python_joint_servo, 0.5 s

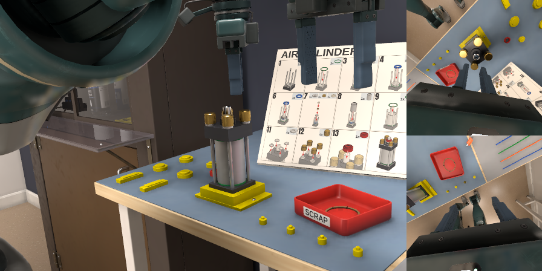R joints 126 62 -113 124 -72 89 -108, 361 -248 251, 1 0 -100, -23 -97 0, 78. L joints 113 13 -110 88 -67 77 17, 462 14 216, 0 0 -100, 78 62 0, 26. Torso joints 417. Base. Camera -113 -530 310, 65 73 -22, 73 -68 -8
right.servo_j([2.196, 1.076, -1.969, 2.162, -1.257, 1.547, -1.881])
right.gripper.move(0.078)
left.servo_j([1.969, 0.225, -1.921, 1.530, -1.166, 1.350, 0.291])
left.gripper.move(0.026)
torso.move(0.417)
base.move(0.000, 0.000, 0.000)

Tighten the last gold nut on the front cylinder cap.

right.servo_j([2.196, 1.076, -1.969, 2.161, -1.255, 1.548, -1.882])
left.servo_j([2.015, 0.148, -2.060, 1.474, -1.062, 1.242, 1.261])
